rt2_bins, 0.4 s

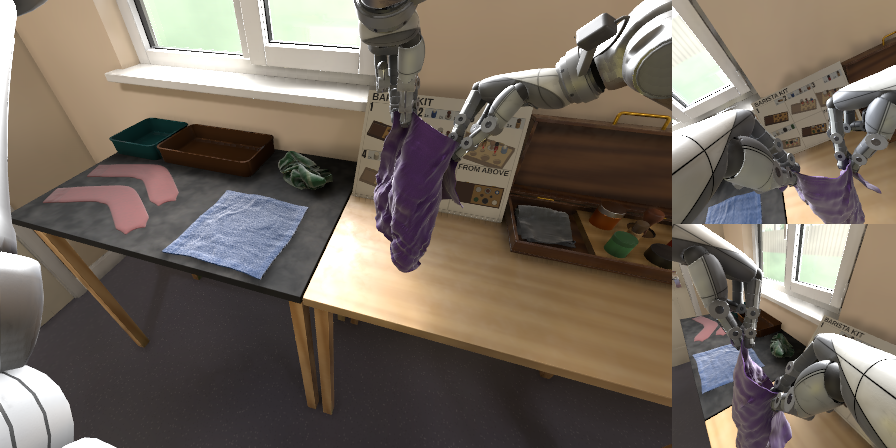R 600 -29 325, -27 43 -86, 81 58 3, 0, tips 17 43 135, 26 54 136, 8 51 136, -11 47 60. L 589 58 373, 2 -16 -99, -99 -13 0, 0, tips 18 -45 135, 28 -53 135, 4 -52 135, -11 -46 60. Base. Head 17 41. Camera 136 24 549, 71 22 -66, 29 -96 0

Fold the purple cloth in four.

0 128 130 126 140 142 96 255 128 128 128 128 128 128 128 128 128 128 128 128 127 129 136 144 131 130 255 128 128 128 128 128 128 128 128 128 128 128 128 128 128 128 128 128
